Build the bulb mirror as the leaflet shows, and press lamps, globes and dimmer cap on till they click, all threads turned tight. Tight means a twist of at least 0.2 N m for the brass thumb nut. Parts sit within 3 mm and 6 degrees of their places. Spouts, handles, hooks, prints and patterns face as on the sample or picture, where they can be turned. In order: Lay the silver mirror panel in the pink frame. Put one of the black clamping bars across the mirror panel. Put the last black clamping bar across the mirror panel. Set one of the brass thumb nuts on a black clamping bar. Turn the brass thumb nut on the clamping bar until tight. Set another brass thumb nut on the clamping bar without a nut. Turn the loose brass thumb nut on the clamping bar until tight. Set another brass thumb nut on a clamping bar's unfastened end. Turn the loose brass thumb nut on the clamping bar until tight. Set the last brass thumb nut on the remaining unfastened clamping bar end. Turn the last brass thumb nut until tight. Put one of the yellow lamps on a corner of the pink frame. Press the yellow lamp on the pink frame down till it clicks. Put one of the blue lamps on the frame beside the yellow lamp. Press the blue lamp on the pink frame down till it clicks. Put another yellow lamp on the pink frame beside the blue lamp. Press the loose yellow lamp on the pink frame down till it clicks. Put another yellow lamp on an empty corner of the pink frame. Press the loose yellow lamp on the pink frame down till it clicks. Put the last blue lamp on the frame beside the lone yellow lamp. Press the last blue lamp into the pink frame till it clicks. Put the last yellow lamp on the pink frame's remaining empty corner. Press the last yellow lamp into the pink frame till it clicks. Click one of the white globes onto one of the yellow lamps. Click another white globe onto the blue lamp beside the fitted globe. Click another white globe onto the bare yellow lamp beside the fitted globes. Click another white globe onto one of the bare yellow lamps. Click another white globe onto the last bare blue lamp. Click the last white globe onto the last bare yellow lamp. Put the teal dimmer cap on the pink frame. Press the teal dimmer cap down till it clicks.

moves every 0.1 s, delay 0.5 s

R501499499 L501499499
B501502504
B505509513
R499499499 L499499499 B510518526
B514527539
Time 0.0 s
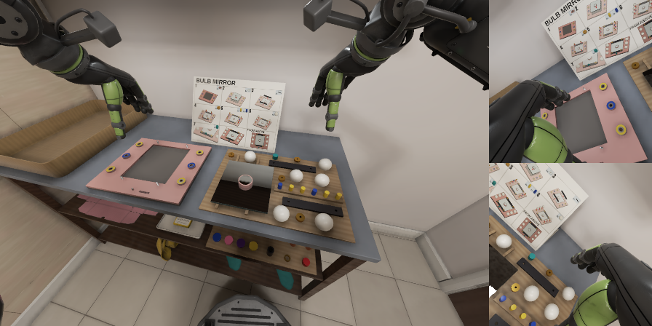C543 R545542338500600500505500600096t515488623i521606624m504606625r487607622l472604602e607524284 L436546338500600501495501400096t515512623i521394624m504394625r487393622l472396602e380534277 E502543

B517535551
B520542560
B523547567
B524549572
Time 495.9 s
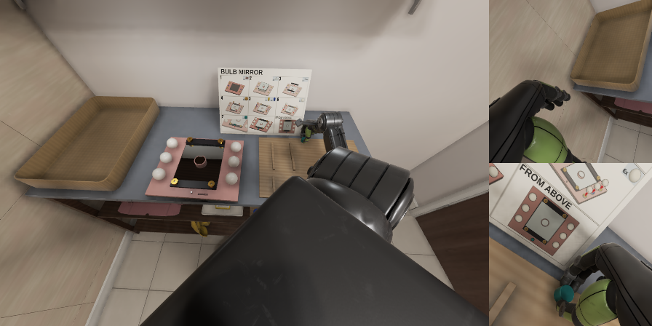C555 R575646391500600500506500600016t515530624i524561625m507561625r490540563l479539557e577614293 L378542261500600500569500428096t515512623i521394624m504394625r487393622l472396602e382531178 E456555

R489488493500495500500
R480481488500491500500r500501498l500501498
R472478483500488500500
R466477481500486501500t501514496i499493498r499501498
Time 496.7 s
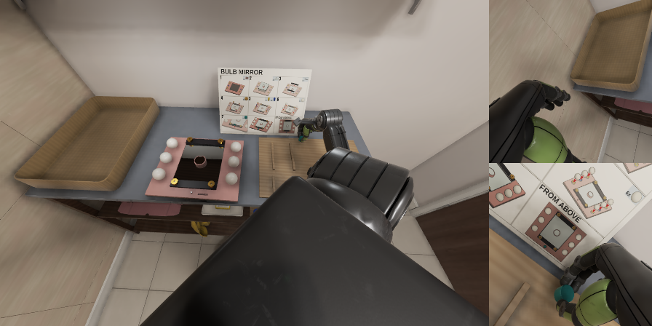C555 R568640387500600500495500600016t515530624i524561625m506561625r490541558l478541552e579614292 L378542261500600500569500428096t515512623i521394624m504394625r487393622l472396602e382531178 E456555

R453493474500482501500
R453494473500482501500
R453494473500482501500
R453493473499483501500e492504507
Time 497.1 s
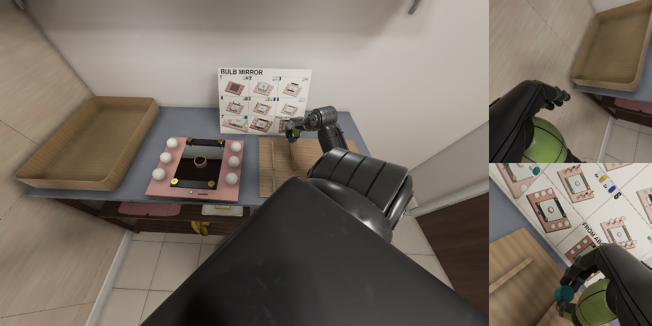C555 R551633377501600500471500596016t515530624i523561625m506560625r490542556l478542551e580613289 L378542261500600500569500428096t515512623i521394624m504394625r487393622l472396602e382531178 E456555

R453494474499483500500
R452496474500482500500
R454498474500482501500
R454501473500482501500
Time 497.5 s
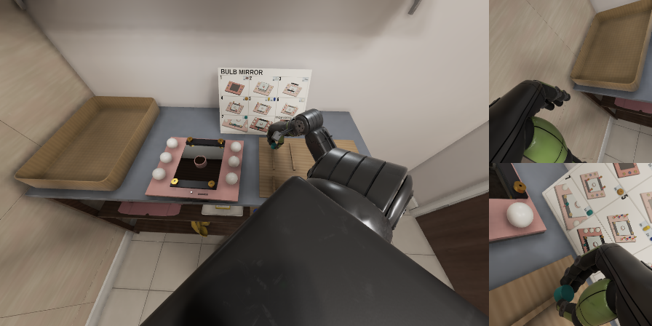C555 R530630366501600500446500584016t515530624i523561625m506560626r490543556l478542551e579614288 L378542261500600500569500428096t515512623i521394624m504394625r487393622l472396602e382531178 E456555

R453503473500483501500
R453503473500483501500e476507513
R453503473500482501500e473508513
R453503473500482501500e471507513
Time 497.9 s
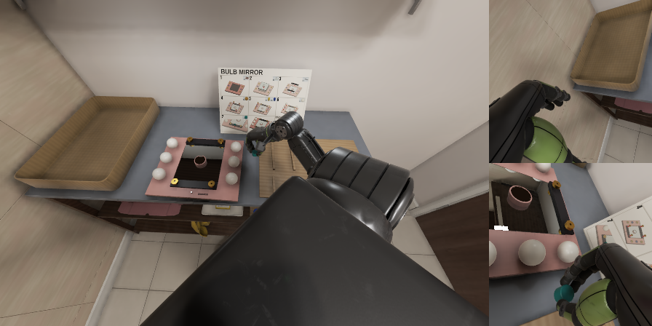C555 R509629354501600500426501567016t515530624i523561625m506561626r490543556l478542551e576615292 L378542261500600500569500428096t515512623i521394624m504394625r487393622l472396602e382531178 E456555

R454503473500482500500e468506512
R454503472500482500500
R454503473500483501500
R455503473499483501500
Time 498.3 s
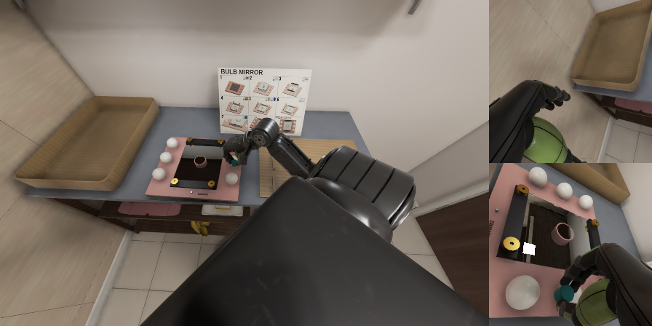C555 R488630342501600500411500545016t515530624i523561625m506561626r490543556l478542551e568617298 L378542261500600500569500428096t515512623i521394624m504394625r487393622l472396602e382531178 E456555

R459504476499485501500
R466506480500488501500
R477506485500492501500
R488504492500496501500
